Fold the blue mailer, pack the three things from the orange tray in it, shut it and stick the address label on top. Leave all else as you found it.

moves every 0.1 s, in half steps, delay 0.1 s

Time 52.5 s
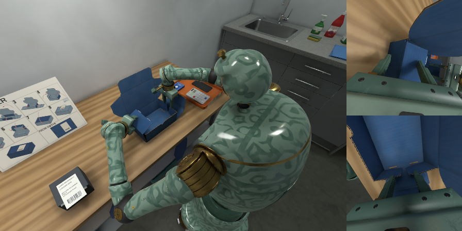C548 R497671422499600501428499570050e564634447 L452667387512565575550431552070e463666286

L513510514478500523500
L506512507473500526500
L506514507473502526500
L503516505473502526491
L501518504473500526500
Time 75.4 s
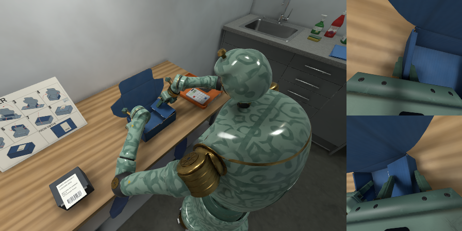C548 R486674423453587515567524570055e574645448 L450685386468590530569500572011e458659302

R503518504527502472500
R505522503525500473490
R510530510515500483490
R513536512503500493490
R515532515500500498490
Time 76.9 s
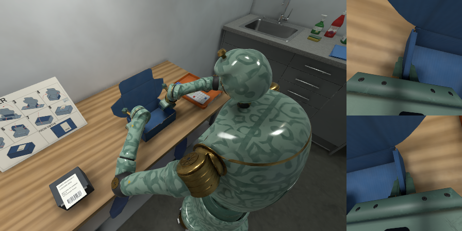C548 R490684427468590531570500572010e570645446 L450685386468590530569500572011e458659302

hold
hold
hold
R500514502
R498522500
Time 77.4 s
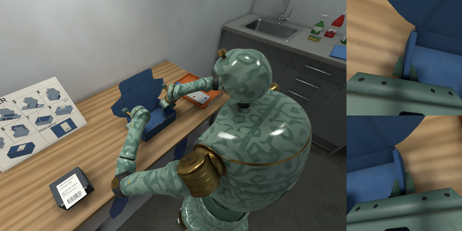C548 R490684427469590531570500572010e570645446 L450685386468590530569500572011e458659302

R498528500
R500528500
R500534500
R500536500
R498534502
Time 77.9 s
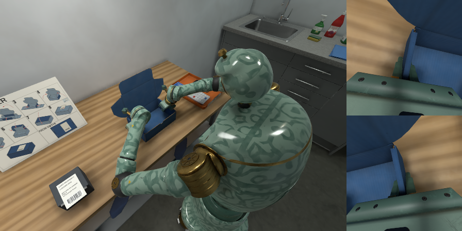C548 R490687427470590531570499571010e570646445 L450685386468590530569500572011e458659303

R498532502
hold
hold
hold
hold
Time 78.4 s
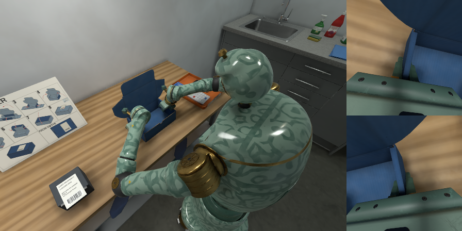C548 R490687427471591530570499571010e570646445 L450685386468590530569500572011e458659303

R496508503503498504530 L502496502502502502529
R498484502 L506480499502504502540
R504442497498498500500 L509450492500514502532
R512406489493498495500 L512420487498526498500
R522390487492498491500 L513408483495532497500
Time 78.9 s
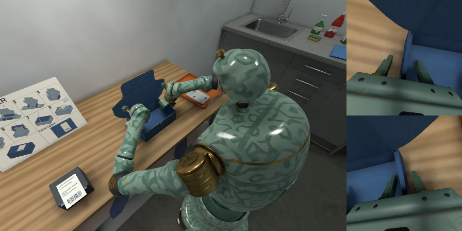C548 R491677426472592527569500572040e568639448 L451676385472590532576501565060e455654302

R529398492490498490540 L513410481495534497500
R552426516489498488540e528442529 L507418472495536497500
R577456538487498488540 L498424460495536495500
R594476552487498488530 L491434445493534495500
R597484556487498488500 L485440434493534495500e489462443
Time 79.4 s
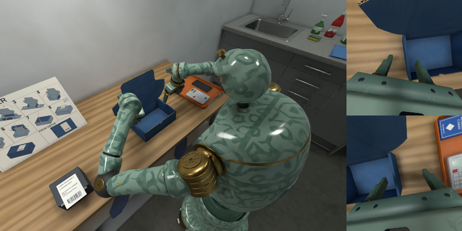C548 R506660432480596518568500574110e579626456 L452655376485592536592501538060e448640295

R597494558489498486500 L479446427493534495500e494466438
R593506559489498486500 L479448425493534495500e496466438
R590522561489498486500 L478452423493534495500
R586536564487498488500e584524503 L478456421493534495500
R584542563487498488500e583528498 L475460417495534495500
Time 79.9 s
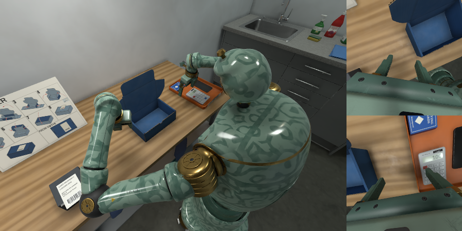C548 R529663448490599508566500575110e603627460 L447642357498594534600499509060e448631278

R582546563489498488500 L476464421495534497500
R580544563491498487500 L486476450495522497500
R575540560491498487500 L494490481498508498500
R549526539
R519510513
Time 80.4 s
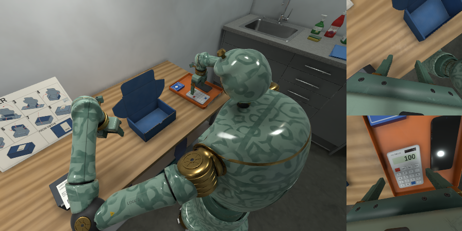C548 R548673463500600499565500576110e619631459 L444637346505595531600497493060e449627270

hold
hold
hold
hold
L502498498
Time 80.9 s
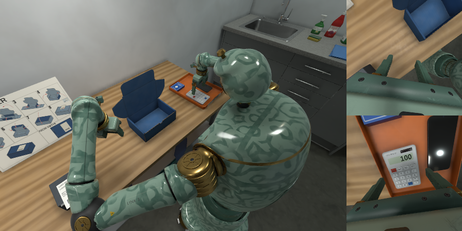C548 R548674463500600500565500576110e620631459 L444638346505595531600497493060e449627270

hold
hold
hold
L509512523502486502476
L516526548505472503500
L518534560505466503500
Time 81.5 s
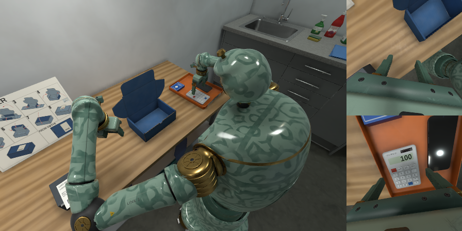C548 R548673463500600500565500576110e620631459 L445639349502595532600498499040e449629273

L518532560505466503500e493528546
L518532558505466503500e496530550
L518534558507466505500
L518534558507466505500
L519534555505466503500
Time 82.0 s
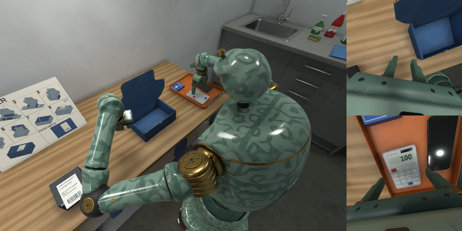C548 R548674463500600500565500576110e620631459 L449648364489593535595500530036e448636286

L519534555505466503500
L519536553507468505500
L514538550507468505500
L511542547507466503500
L504548540507466503500e513534542
